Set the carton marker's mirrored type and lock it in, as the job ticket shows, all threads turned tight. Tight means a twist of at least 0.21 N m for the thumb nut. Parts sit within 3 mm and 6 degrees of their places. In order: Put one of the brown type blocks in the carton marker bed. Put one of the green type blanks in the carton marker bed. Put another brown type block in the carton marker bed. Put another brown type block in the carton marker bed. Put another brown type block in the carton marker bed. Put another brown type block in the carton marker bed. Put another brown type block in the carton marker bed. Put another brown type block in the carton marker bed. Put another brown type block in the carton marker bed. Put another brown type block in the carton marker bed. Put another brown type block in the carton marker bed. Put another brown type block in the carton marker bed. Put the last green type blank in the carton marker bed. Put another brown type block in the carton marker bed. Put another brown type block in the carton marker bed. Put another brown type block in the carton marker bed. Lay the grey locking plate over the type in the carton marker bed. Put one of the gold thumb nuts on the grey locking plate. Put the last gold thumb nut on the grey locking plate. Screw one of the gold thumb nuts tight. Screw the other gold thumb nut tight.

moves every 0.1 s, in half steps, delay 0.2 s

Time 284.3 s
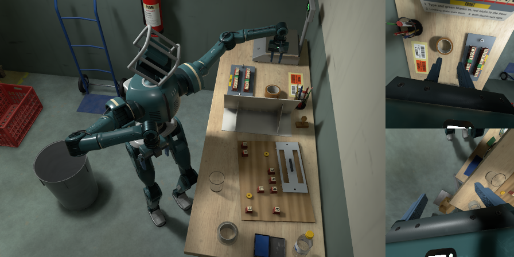C550 R447810458499600500582500558110e376766453 L617817637500600500404500529036e542780644

L500500502 B530470434
B525475445
B519481457
B512489473
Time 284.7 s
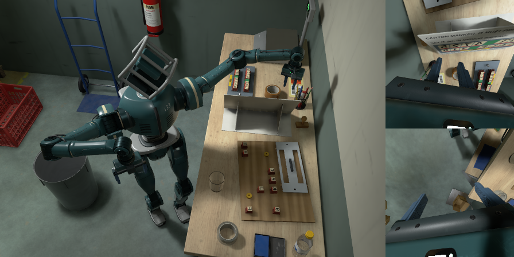C550 R426810442500600501591500542110e352766450 L624817588500600500411500545036e553780603

hold
hold
hold
hold
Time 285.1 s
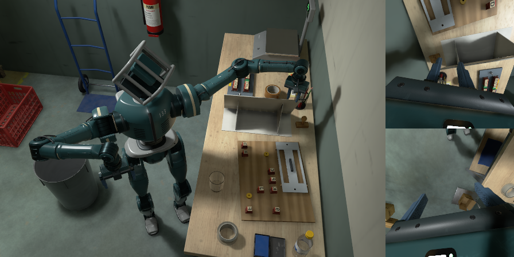C550 R414810435500600501594500534110e341767450 L625817563500600500415500553036e555780585

hold
hold
hold
hold
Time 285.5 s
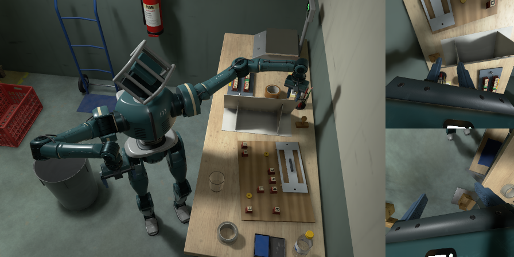C550 R414810436500600501594500535110e342766450 L625817564500600500415500553036e555780586

hold
L499512485500496500494
L501528470500492500500
L500550449500488500500
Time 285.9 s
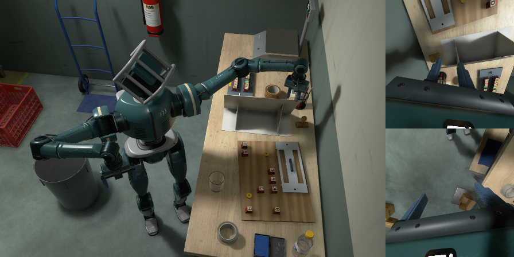C550 R414810436500600501594500535110e342766450 L625817564500600500415500552036e555780586

L501564432500484500500
L501574420500480500500
L500580416500480500500
L499580414500480500500
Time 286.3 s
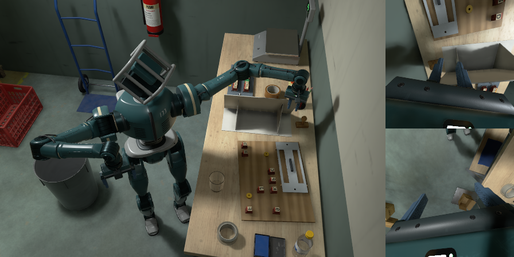C550 R414810436500600501594500535110e342766450 L625828552500600500410500544030e557784584

L500580416500480500500
L500578416500478500500
L499580414500478500500
L501578413497480499500
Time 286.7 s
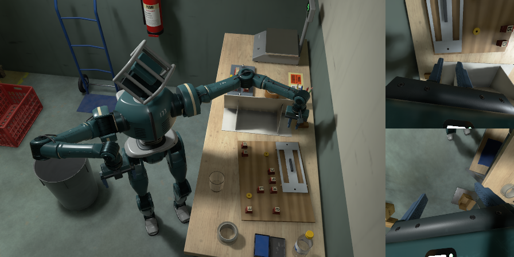C550 R414810436500600501594500535110e342766450 L625843537499600500405499532030e562791577

L502578415497480499500
L500576418500480500500
L500570422500480500500
L500554437499484498500
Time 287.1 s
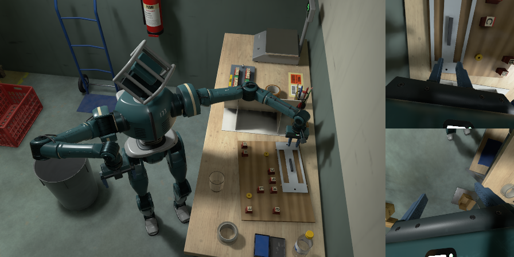C550 R414810436500600501594500535110e342766450 L625862517499600500401499515030e566803565

L501536458499490498500
L500522481
L500512494
L500504500500500500500
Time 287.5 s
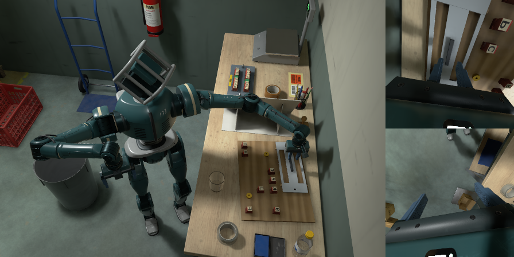C550 R414810436500600501594500535110e342766450 L625872505500600500400500505030e567813553

hold
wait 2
L501500502
hold
hold
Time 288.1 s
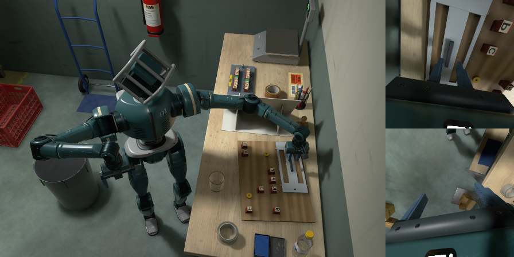C550 R414810436500600501594500535110e342766450 L625873505500600500400500505030e567814552

hold
L503518501
L503536501
L503550501502500499500
L503554501
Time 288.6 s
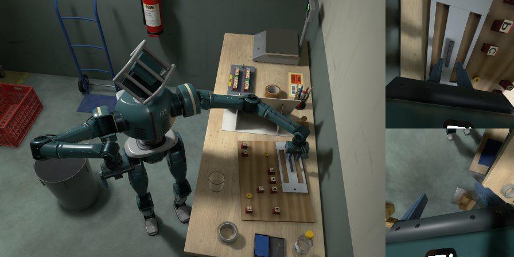C550 R414810436500600501594500535110e342766450 L625874505500600500400500505030e567814552

L500546500
L501530502
L500514500
L500504500
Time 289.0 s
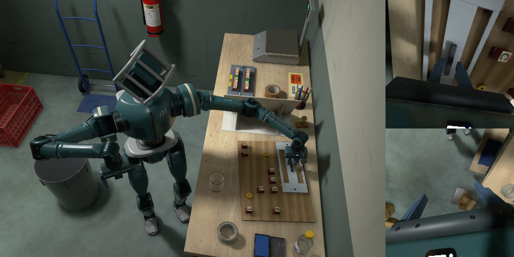C550 R414810436500600501594500535110e342766450 L626885505500600500400500505030e566818549

hold
L500498500500500500470
hold
L500500500
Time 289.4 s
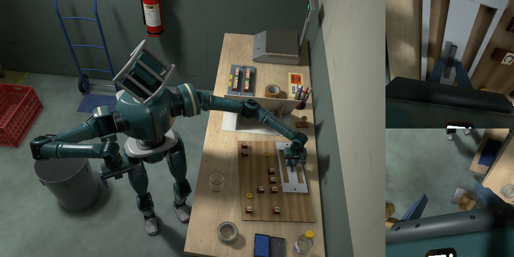C550 R414810436500600501594500535110e342766450 L626886505500600500400500505030e566819549

hold
hold
hold
hold
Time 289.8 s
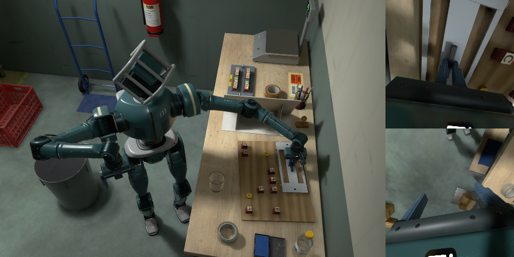C550 R414810436500600501594500535110e342766450 L626886505500600500400500505012e566819549

hold
L500484500
L500464500
L499432503
L489410506
L473404520500502500500
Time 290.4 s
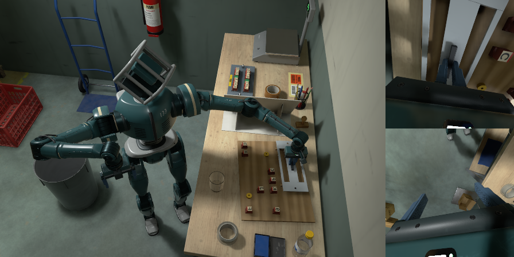C550 R414810436500600501594500535110e342767450 L626882506500600501400500505011e566818550

L454408532
L442412540501504502500
L437412540501506502500
L440410536
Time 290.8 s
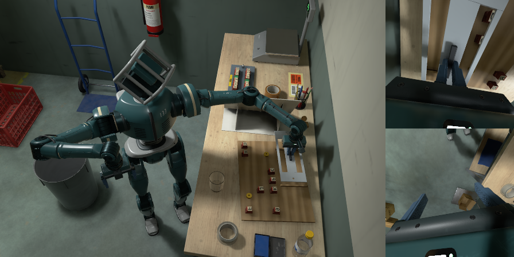C550 R414810436500600501594500535110e342766450 L619863510500600501400500506011e567808561

L445408533500504500500e476436556
L454402528498506501500
L460396526498506501500
L468394523501504502500
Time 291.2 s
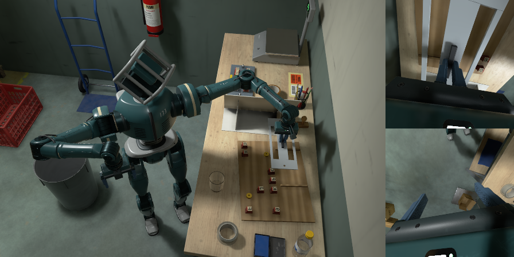C550 R414810436500600501594500535110e342766450 L607845517500600501401500510011e563792575

L477392525501504502500
L491396530498506501500e487472513
L502398539e482446510
L510404543500504500500e475426506
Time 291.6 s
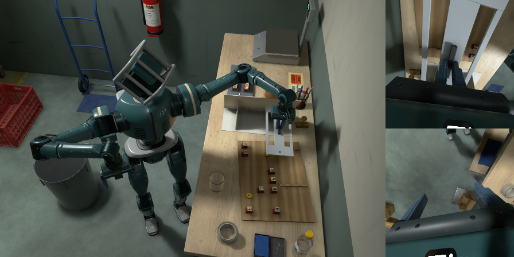C550 R414810436500600501594500535110e342766450 L601823522499600501401499514011e559786581

L516414541500504500500e470418499
L515434533500504500500e475430494
L511456522e481452494
L506476511e488474496
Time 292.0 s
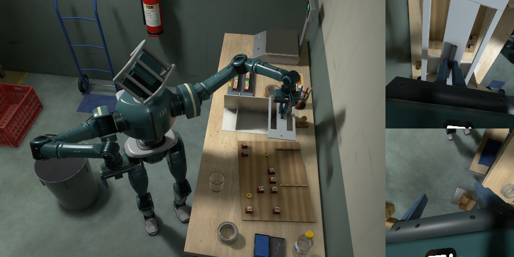C550 R414810436500600501594500535110e342766450 L603805531499600500401499517011e554773582

Le495490497
hold
hold
B499501504
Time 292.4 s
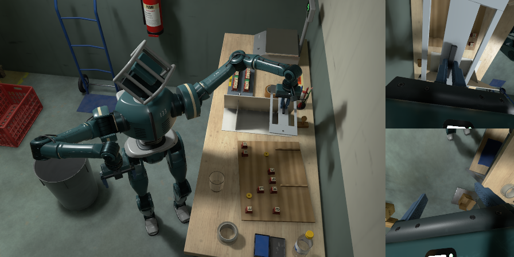C550 R414810436500600501594500534110e342767450 L605801533499600500402499518011e552766581

B498502515
L501498502 B496503531
B493504548
B491506560
B490507567
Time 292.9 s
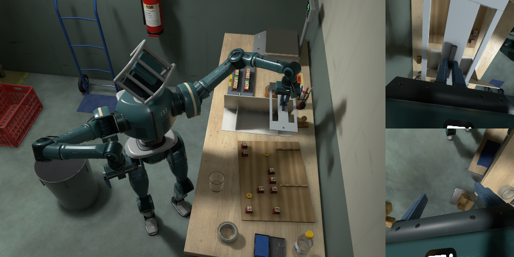C550 R419810436500600501592500538110e346767447 L605801541500600501401499513011e550766587

B490507571
B490506570
B491506564
B492505553
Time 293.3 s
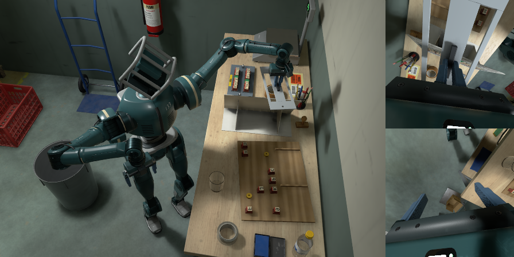C550 R440810440499600501583500555110e366767437 L603801578499600500400499494011e540766613

B494504540
B497502524
hold
hold
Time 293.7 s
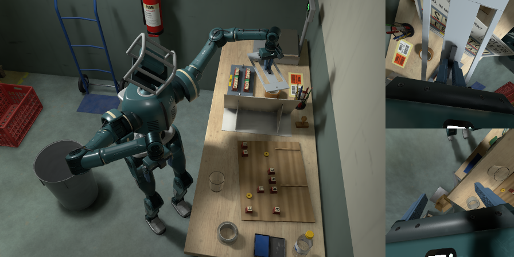C550 R455810446499600500574500567110e384767432 L595801607499600500402499480011e527766634

hold
hold
hold
hold
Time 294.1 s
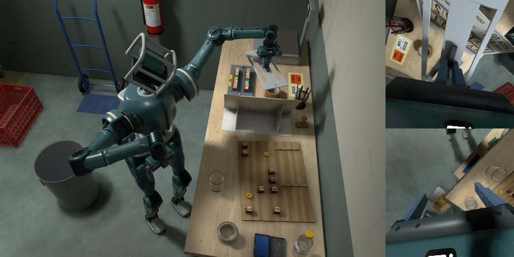C550 R457810447499600501572500569110e385767431 L594801611499600500403499477011e526766635

hold
L495508512500502500500e489494505
L491522529500504500500e477492512
L485540551500508500500e468504523
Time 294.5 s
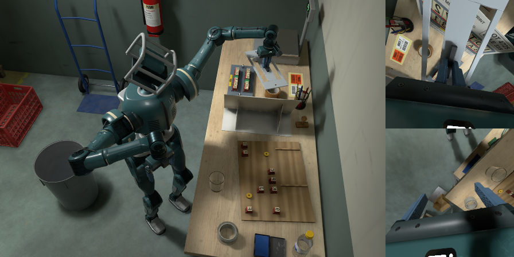C550 R457810447499600500572500569110e385767431 L594801612499600500403499477011e526766635

L480552568500510500500e463516531
L477564578500512500500e459520534
L476570582500512500500
L477574580500512500500
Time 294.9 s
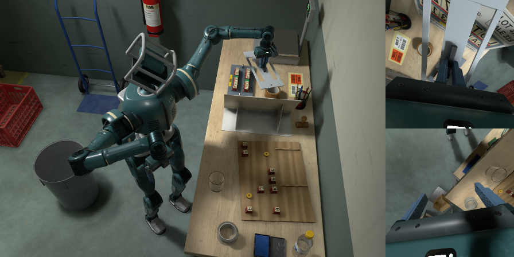C550 R457810447499600501572500569110e385767431 L591809621500600500402500482011e520767640

L477576578502512500500
L479578576502512500500
L479578572500512500500
L479580572500512500500
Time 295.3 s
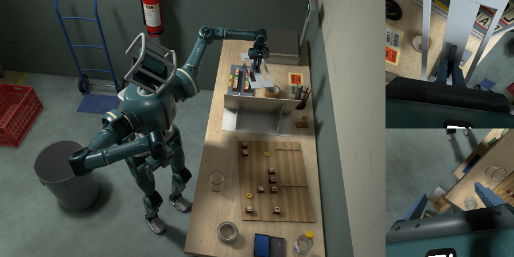C550 R457810447500600501572500569110e385767431 L587823636500600499400500490011e512772646

L479580572502512500500
L479580572502512500500
L481580573500512500500
L481580573500512500500
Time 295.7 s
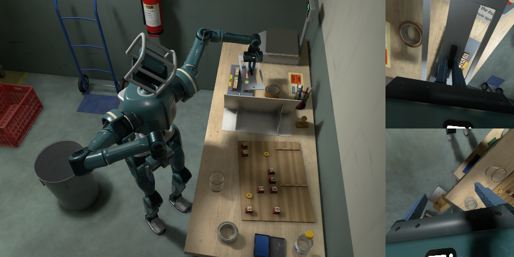C550 R457810447500600501572500569110e385767431 L582843654500600500400500501011e508777649

L479580572500512500500
L480576570500512500500
L480568568502512500500
L485550551502508498500
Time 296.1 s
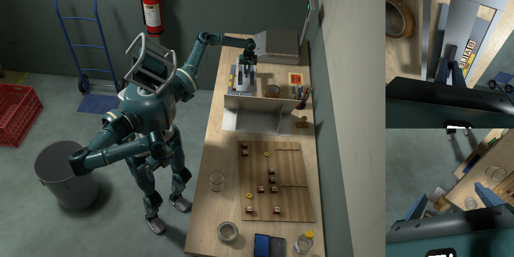C550 R457810447500600501572500569110e385767431 L578859667500600500400500509011e509784651

L489534535502506500500
L494518518
L497506506500500500500
L500500500
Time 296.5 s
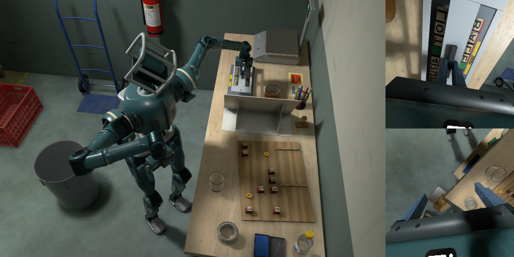C550 R457810447500600500572500569110e385767431 L574873681500600500401500516011e511791651

hold
L500496500
hold
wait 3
L498496498
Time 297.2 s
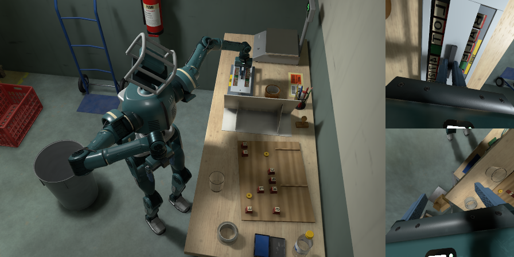C550 R457810447499600500572500569110e385767431 L574874681500600500401500517011e511792651

hold
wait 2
L502510502
L504522504500502498500
L504524504
